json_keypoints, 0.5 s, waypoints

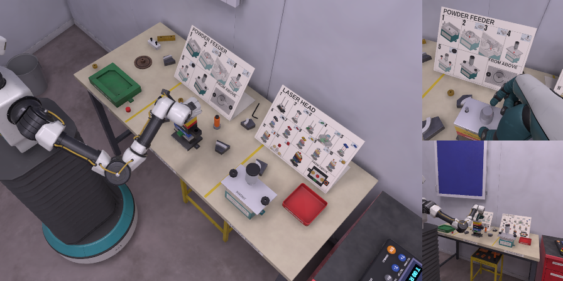R 530 -384 229, 1 48 -88, 100 -1 1, 24, tips 15 20 124, 15 74 125, 6 43 74, -10 40 66, -22 39 59. Base. Camera -86 -1177 1503, 38 39 -84, 71 -70 0
{"arm": {"points": [528.2, -441.0, 334.3, 508.1, -383.5, 228.6, 551.7, -384.0, 229.0], "thumb": [15.3, 20.0, 124.2], "index": [15.1, 74.1, 125.4], "middle": [5.9, 43.2, 73.9], "ring": [-9.9, 40.2, 65.8], "little": [-21.6, 39.0, 59.4]}, "base": [0.0, 0.0, 0.000]}

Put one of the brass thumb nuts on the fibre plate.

{"arm": {"points": [577.3, -387.6, 372.7, 550.7, -350.3, 259.6, 593.9, -343.8, 260.0], "thumb": [15.4, 20.1, 124.2], "index": [14.9, 73.9, 125.4], "middle": [5.8, 43.3, 74.1], "ring": [-9.9, 40.1, 66.0], "little": [-21.3, 39.0, 59.6]}, "base": [0.0, -0.2, 0.000]}
